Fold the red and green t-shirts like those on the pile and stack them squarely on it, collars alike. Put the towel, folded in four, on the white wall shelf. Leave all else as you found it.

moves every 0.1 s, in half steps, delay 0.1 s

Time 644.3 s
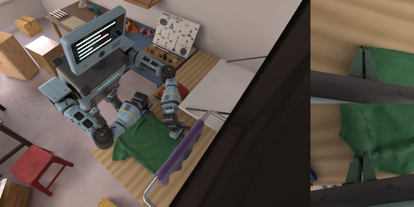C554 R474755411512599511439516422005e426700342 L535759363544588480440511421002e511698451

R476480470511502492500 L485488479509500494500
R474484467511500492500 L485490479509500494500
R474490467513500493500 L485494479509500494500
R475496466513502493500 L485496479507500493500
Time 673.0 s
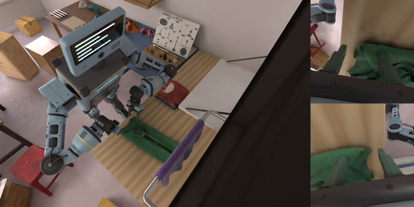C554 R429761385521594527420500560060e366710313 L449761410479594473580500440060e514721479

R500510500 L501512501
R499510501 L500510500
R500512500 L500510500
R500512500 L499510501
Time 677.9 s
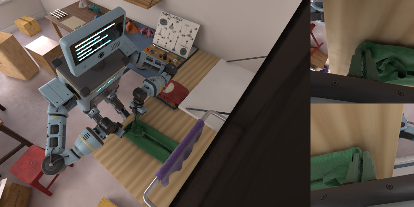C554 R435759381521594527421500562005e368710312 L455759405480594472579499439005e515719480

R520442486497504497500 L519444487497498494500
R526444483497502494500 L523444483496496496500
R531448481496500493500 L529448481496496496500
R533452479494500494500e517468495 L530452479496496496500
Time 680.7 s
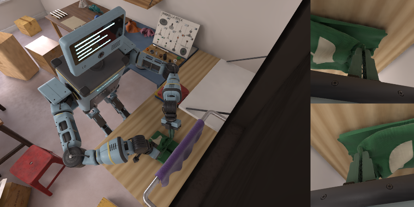C554 R497748338542590509428527564004e397701318 L515748364503590457584474452004e516706465

R530532479510494513500 L530534479510506513500
R527530479511494514500 L529532481511506514500
R523528483511492514500 L524528485511506514500
R520522486511492514500 L521522488511508514500
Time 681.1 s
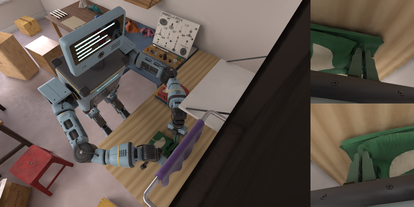C554 R503755334532593518423514562004e407703324 L522755359492593464584486447004e513707457

R519518487513494516500 L517516489513508516500
R516514490511494517500 L516514490513506516500
R510510493510494513500 L513510493510504513500
R506506494507496510500 L509508497507504510500
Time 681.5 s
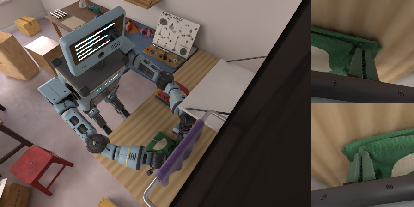C554 R507759331520594528419500558004e420702335 L525759357479594472581501442004e506704444

R504504496504498507500 L507504496507504507500
R501504501503498506500 L504502499507502507500
Re531486543
hold
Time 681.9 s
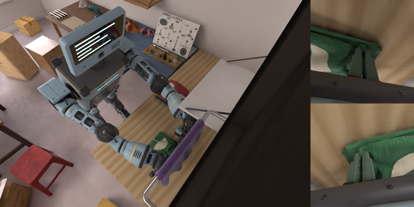C554 R508760331515594531418494556004e431698348 L526760356473593477580508440004e497699432

R499500499 L503502503
hold
R500500497500502500510 L501502499499502499510
R504500496499504499508e479510473 L504500496497502494508
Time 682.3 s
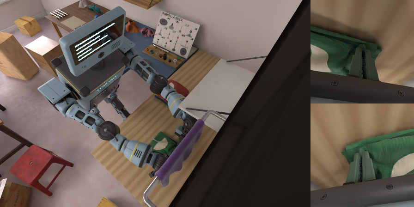C554 R507760331515594531418494557004e432697350 L526760356473594477580508440004e496699431

R507498496497506494520e465516450 L509500494494502491522
R509498492494506491500e467514454 L513500493493498490500
R513496487492504489522 L514496489492496489512
R516500485492506489500 L518498490490494487500
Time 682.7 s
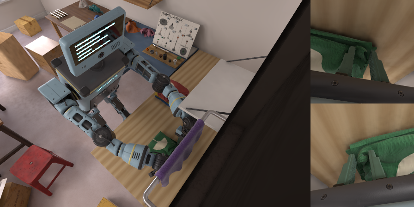C554 R509759329520594527420500560033e427699343 L528760355479594473580500440033e500701435

R520498483490506487500 L521496488489494486500
R520498483489506486500 L523498486489494486500
R519496482489506486500 L523496483490494487500
R519494479489506486500 L524494485490494487500
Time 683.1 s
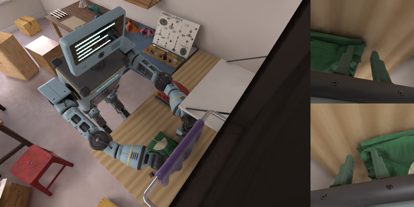C554 R513759326531593519423512563034e423700339 L533759352491593465582487444034e503703440

R519490482489506486500 L523488486489494486500
R513480485490506487500 L518480493489494486500
R504470490490506487500 L511470500489494486500
R492460494489508486500 L501462510489494486500
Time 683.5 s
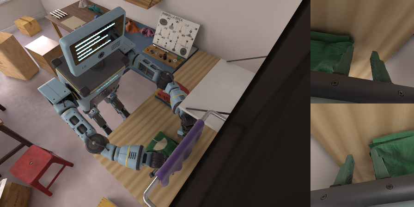C554 R516755322541591510428525565034e420701335 L537756350502591458582475449034e506703443

R484462498490506487500 L496462516490494487500
R489476500 L496476510
R497492500500500497500
hold
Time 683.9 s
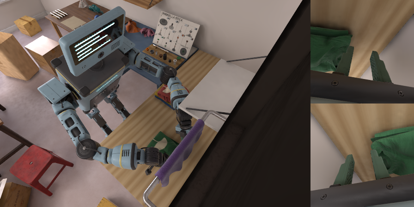C554 R514749322547588504432533566034e411699327 L537749352510588453582466454034e512702453

R500502500500500500500
hold
hold
R494498500494490500511 L497498506500512494511
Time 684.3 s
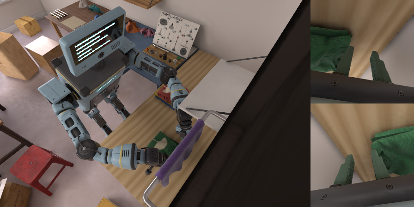C554 R514749322548588504432533566034e411699327 L537749352510588453582466453034e512702453

R489498500486478500500 L496498510503522489500
R487498498483474500500 L496498513504526484500
R487498501484474501500 L493496510504526484500
R487498501484474501500 L494498508504526484500
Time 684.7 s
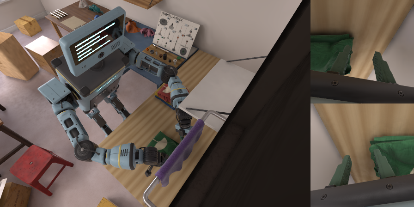C554 R512749322547588503424539551045e409699325 L536749354510588454570461441045e513702455

R489498503484472501500 L494498508504526484500
R489498503484474501500 L494498508504526484500
R490498501484474501500 L493498507506526486500
R490500501483474500500 L493500507506526486500
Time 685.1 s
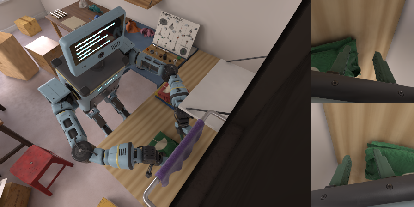C554 R509748323546589502415544530045e407698323 L534749356511588454552456427045e514701457

R491502503484474498500 L493500507504526484500
R491500506486474500500 L493500507504526484500
R491500506484474501511 L493500504504526484511
R491500506484474501500 L493500504506526486500
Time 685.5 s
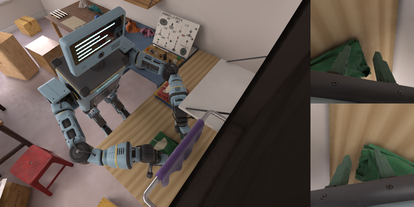C554 R507748323546589500412546507045e405698322 L533749357513588455531453417045e515700459

R493500504484474501500 L493500507506526486500
R494500506484474501500 L491500506506526486500
R494502508486474503500 L491502503507526487500
R496504510487472504500 L489504500507526487500
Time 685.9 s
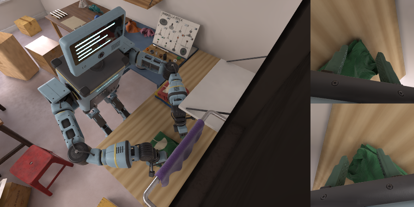C554 R506749325546589499412545484056e404697321 L531749358514589456509455411056e516699460

R497504511487472504500 L486506500507528487500
R496506513486474505500 L484508498507528487500
R496508513484474504500 L486508497507526487500
R498510513486474503500 L486510497509526489500
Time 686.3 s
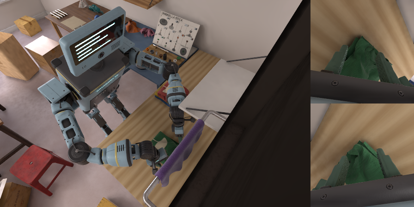C554 R505750327543590498416539462056e404696321 L528750358514590458486460409056e515698459

R500512511487474504500 L487512498509526489500
R498514510487472504500 L489512497507526487500
R499514507487472504500 L492512497507526487500
R500514506486474505500 L494514497507528487500
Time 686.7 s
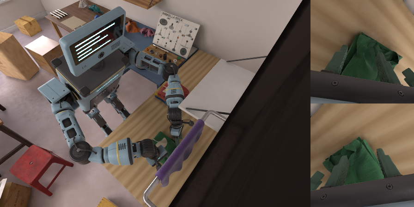C554 R505753329541591498426532442056e405696322 L526753358514591461465467412056e515698457

R500514503484474504500 L499514499507526487500
R500518503486474503500 L499518499507526487500
R499520501487476504500 L499520499507526487500
R500514500491484503500 L499514501504516493500
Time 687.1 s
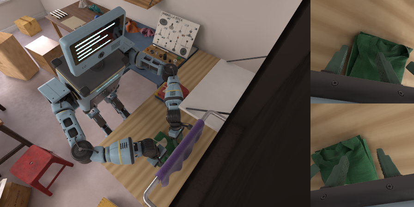C554 R504756330540592496438523425056e406697323 L525756357515592463445476420056e514698455

hold
hold
hold
hold
R499504499 L501504499
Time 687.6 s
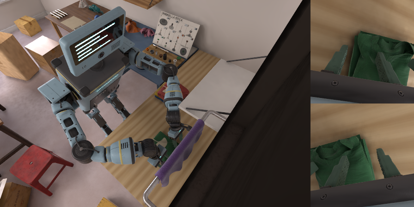C554 R505757330539592495441521422056e407697323 L525757358515592463441478422056e514699455

R499510499 L501510499
R499512499 L500512500
R501510499 L500512500
R501510499 L500510500
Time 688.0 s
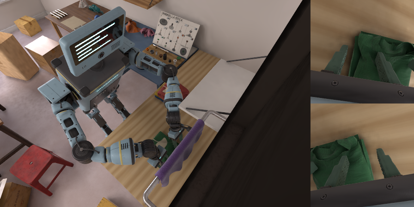C554 R504759330539592495441521422056e407698323 L525759357515592463441478422056e513699454

R500512500 L501510499
R499512499 L501510499
R499512499 L500512500
R500512500 L500512500
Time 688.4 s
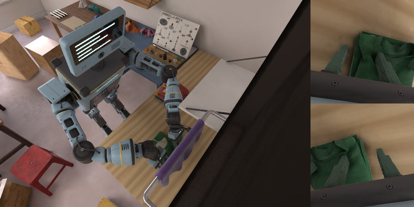C554 R504762329539592495441521422056e407699324 L525762357515592463441478422056e513701454

R501512499 L501510499
R500512497 L501510499
R500510497 L500512500
R499510499 L500512500
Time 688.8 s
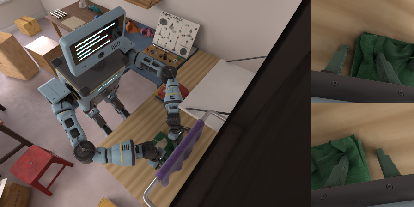C554 R504764329539592495441521422056e407700324 L525764357515592463441478422056e512702454

R500500500 L500500500
hold
hold
hold
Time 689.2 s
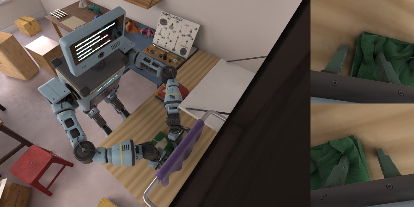C554 R504765329539592495441521422056e407701324 L525764357515592463441478422056e512702454

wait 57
R501502501 L500502500
R503504500 L500504497
R503506500 L500506497
R503506500 L500508497
R503508500
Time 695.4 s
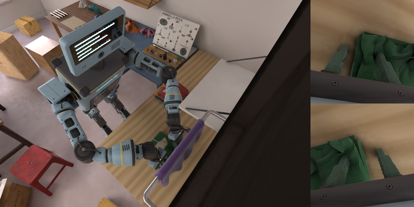C554 R505765329539592495441521422056e407701324 L525764357516592463441479422056e512702453

R503508500500500500496 L500506497500500500495
R504508501 L499506496
R504508504501500499491 L497506494500500500495
R506506506 L497506491
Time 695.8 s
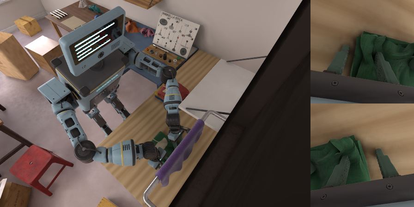C554 R505765329539592494441520422052e408701325 L525764357516592464441479422051e512702453

R506506506503498500495 L499506493500500500495
R507506507 L497506494
R506506506501500499495 L497504494499500501495
R506506506 L496506493
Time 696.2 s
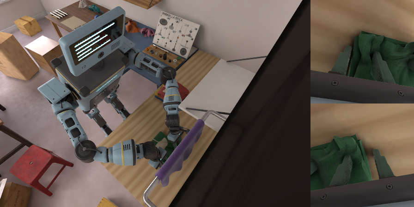C554 R505765330539592495441520422042e408701325 L525765356517592464441480421042e511702452

R506504506501500499495 L497504494499500501493
R506504506 L496504493
R504504504503500497495 L497504494497500503496
R504504504504500496500 L497504494496502504500
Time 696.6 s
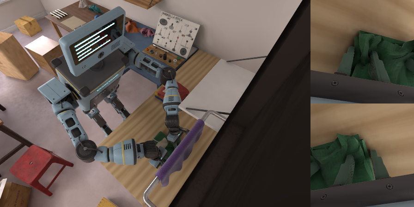C554 R506765331539592495441521422033e409701325 L524765355516592464442479421030e511702451

R503504503507500496493 L499504496494500506495
R506506506509500494500 L497504494491500506500
R503504503509500494496 L499504496491500506495
R504506504510498493500 L497504494490500507500
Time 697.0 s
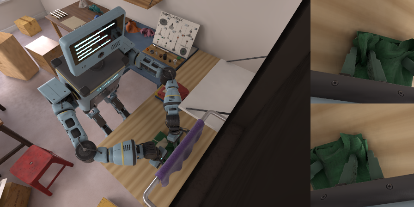C554 R507765332543590499442527423022e408703325 L523765354513591460442474423022e511703452

R504504501511500492495 L497504494489500508494
R504506504514500489500 L497506494487500510500
R503506503513500490493 L499504496487500510494
R503506503509500494500
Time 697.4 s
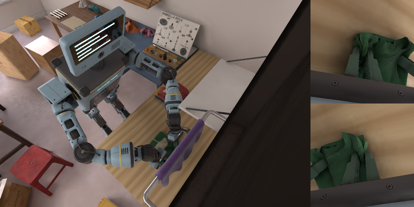C554 R508765333548587507444537426013e405705324 L522765353507587452444464425012e512706455

L501506499497500503500
hold
hold
L501506499
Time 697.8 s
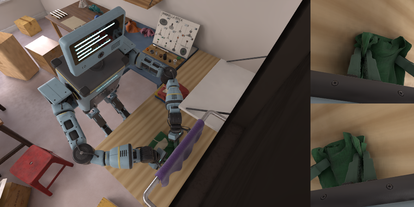C554 R508765333551585510446541427007e404706323 L522765352505586448445459427007e513707457

hold
hold
hold
L501508499
hold
L500506500
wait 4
L501508499
hold
hold
L501506501
hold
L501508499
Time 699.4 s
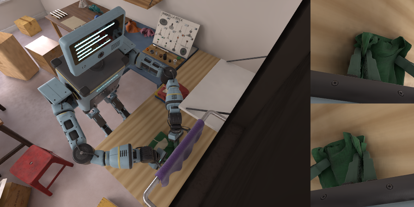C554 R508765333551585510445541427007e404706323 L522764352505586448445459427007e513707457

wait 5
L501506501
hold
L501508499
hold
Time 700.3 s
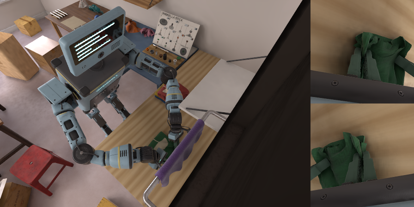C554 R508765333551585510445541427007e404706323 L522765352505585448445459427007e513707457

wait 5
L501506501
hold
L501508499
hold
hold
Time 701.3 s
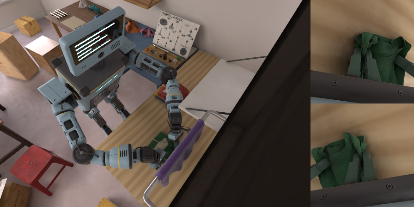C554 R508765333551585510446541427007e404706323 L522765352505585448445459427007e513707457

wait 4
L501506501
hold
L501508499
hold
hold
hold
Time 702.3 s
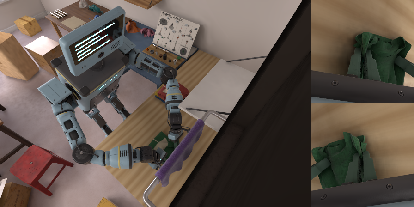C554 R508765333551585510446541427007e404706323 L522764352505585448445459427007e512707457

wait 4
L501506501
hold
hold
R497490500499500499500 L499490501499500499500
R496472501497502497500 L494472503497498497500
R494460503496504496500 L493460504496498496500
R493454507496504493490 L491458506496496496500
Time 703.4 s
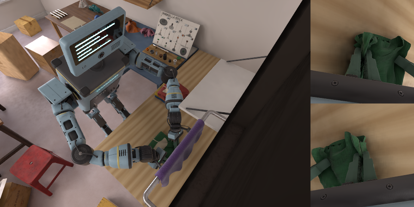C554 R507762334552585509446541427006e402705322 L522762353506585447445459427007e514706458

R489456508496504493500 L489458508494496494500
R487458510497502494500 L487458510494496494500
R486460511496502493500 L484460513496498496500
R483460514496504493500 L484458513496498496500
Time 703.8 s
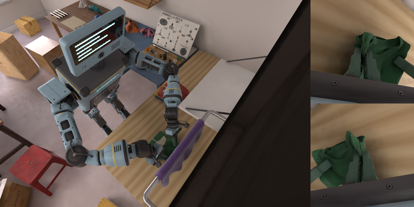C554 R505753335556583506446542427005e398701319 L519753354511583445446458427007e516702462

R480464514496504496500 L481462513496496496500
R481462515496502496500 L480464514496496496500
R481464515496502496500 L479464515497498494500
R479466518499502496500 L479466515497498494500
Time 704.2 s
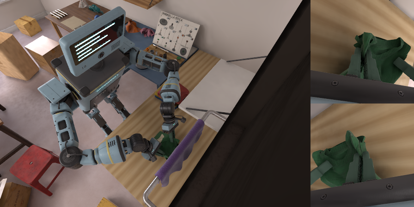C554 R501744339560580501446542427005e394697316 L515744357515580442446458427007e518699466

R477468517499502496500 L477468517497498497500
R476468518497502497500 L474468517497498497500
R474468520496502496500 L473468518496498496500
R474472520496502496500 L474470520496498496500
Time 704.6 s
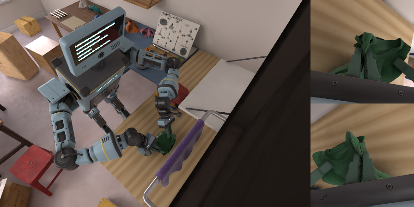C554 R496737342562579499446542427005e390695314 L510737361519579441446458427007e519696469

R484484513 L484482513
hold
R500500500 L500502500
hold
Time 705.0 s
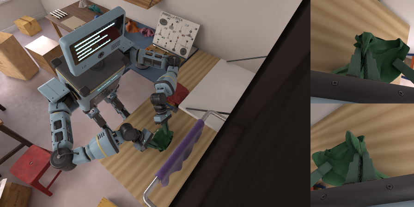C554 R493733345563577497446541427005e388693313 L507733364521577440445458427007e520694470

R500500500501500499500
hold
hold
hold
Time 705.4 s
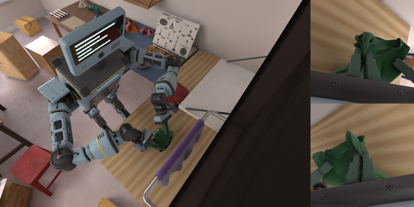C554 R493733345564577497446542427005e388693313 L507733364521577440445458427007e520694470

hold
hold
hold
hold
